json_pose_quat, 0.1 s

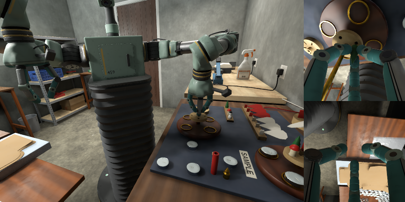R 350 -269 243, 0 0 -100, 41 -91 0, 31, tips 0 -23 146, 20 12 147, -20 12 146. L 413 261 111, -20 15 -97, 78 -57 -25, 11, tips 0 13 147, 12 -7 147, -11 -6 146. Base. Camera 832 -74 352, -89 29 -35, 33 94 -6
{"right": {"position": [0.350, -0.269, 0.243], "rotation": [0.001, 0.978, 0.210, 0.001], "gripper": 0.031, "thumb": [0.000, -0.023, 0.146], "index": [0.020, 0.012, 0.147], "middle": [-0.020, 0.012, 0.146]}, "left": {"position": [0.413, 0.261, 0.111], "rotation": [0.114, -0.883, -0.452, 0.058], "gripper": 0.011, "thumb": [0.000, 0.013, 0.147], "index": [0.012, -0.007, 0.147], "middle": [-0.011, -0.006, 0.146]}, "base": [0.000, 0.000, 0.000]}

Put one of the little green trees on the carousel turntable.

{"right": {"gripper": 0.030, "index": [0.020, 0.012, 0.146], "middle": [-0.021, 0.013, 0.147]}, "left": {"position": [0.413, 0.261, 0.101], "rotation": [0.115, -0.885, -0.448, 0.058], "gripper": 0.000, "thumb": [0.000, 0.008, 0.144], "index": [0.005, -0.003, 0.143], "middle": [-0.004, -0.002, 0.142]}}
